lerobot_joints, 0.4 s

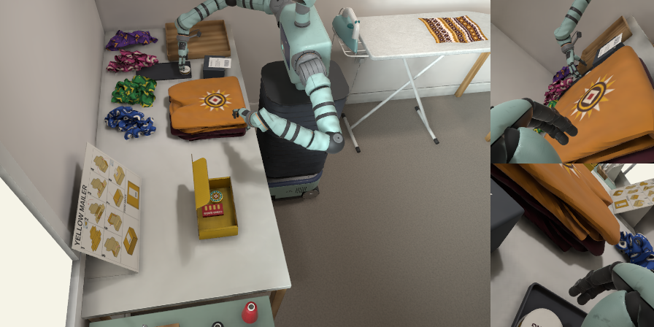R joints 66 61 -65 77 130 -63 -39, 565 -234 56, 0 0 -100, 31 95 0, 72, tips 13 -3 104, 18 81 105, 3 81 105. L joints -11 68 26 127 130 -76 -19, 350 316 172, 13 -22 -97, -48 84 -26, 60, tips 13 -3 104, 18 -75 106, 3 -76 105. Torso joints 230. Base. Camera 558 1384 1368, -13 -58 -81, -99 16 4
{"right_j1.pos": 66.0, "right_j2.pos": 60.6, "right_j3.pos": -64.8, "right_j4.pos": 76.8, "right_j5.pos": 129.6, "right_j6.pos": -62.6, "right_j7.pos": -38.8, "right_grip.pos": 89, "right_thumb_x.pos": 12.7, "right_thumb_y.pos": -3.1, "right_thumb_z.pos": 104.4, "right_index_x.pos": 17.7, "right_index_y.pos": 80.9, "right_index_z.pos": 105.5, "right_middle_x.pos": 3.4, "right_middle_y.pos": 81.2, "right_middle_z.pos": 105.1, "left_j1.pos": -11.2, "left_j2.pos": 67.6, "left_j3.pos": 26.0, "left_j4.pos": 126.6, "left_j5.pos": 130.0, "left_j6.pos": -76.5, "left_j7.pos": -18.6, "left_grip.pos": 75, "left_thumb_x.pos": 12.5, "left_thumb_y.pos": -3.0, "left_thumb_z.pos": 104.2, "left_index_x.pos": 18.0, "left_index_y.pos": -75.4, "left_index_z.pos": 105.7, "left_middle_x.pos": 3.2, "left_middle_y.pos": -76.0, "left_middle_z.pos": 105.1, "t1.pos": 230.2, "forward.pos": 0.0, "left.pos": 0.0, "turn_left.pos": 0.0}

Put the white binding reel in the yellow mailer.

{"right_j1.pos": 63.4, "right_j2.pos": 57.8, "right_j3.pos": -64.3, "right_j4.pos": 73.4, "right_j5.pos": 128.5, "right_j6.pos": -61.2, "right_j7.pos": -42.2, "right_grip.pos": 89, "right_thumb_x.pos": 12.7, "right_thumb_y.pos": -3.8, "right_thumb_z.pos": 104.4, "right_index_x.pos": 17.7, "right_index_y.pos": 81.5, "right_index_z.pos": 105.4, "right_middle_x.pos": 3.7, "right_middle_y.pos": 80.8, "right_middle_z.pos": 105.0, "left_j1.pos": -11.2, "left_j2.pos": 67.6, "left_j3.pos": 26.0, "left_j4.pos": 126.6, "left_j5.pos": 130.0, "left_j6.pos": -76.5, "left_j7.pos": -18.6, "left_grip.pos": 75, "left_thumb_x.pos": 12.4, "left_thumb_y.pos": -2.8, "left_thumb_z.pos": 104.2, "left_index_x.pos": 18.0, "left_index_y.pos": -75.5, "left_index_z.pos": 105.7, "left_middle_x.pos": 3.2, "left_middle_y.pos": -75.8, "left_middle_z.pos": 105.1, "t1.pos": 230.2, "forward.pos": 0.0, "left.pos": -0.1, "turn_left.pos": 0.0}
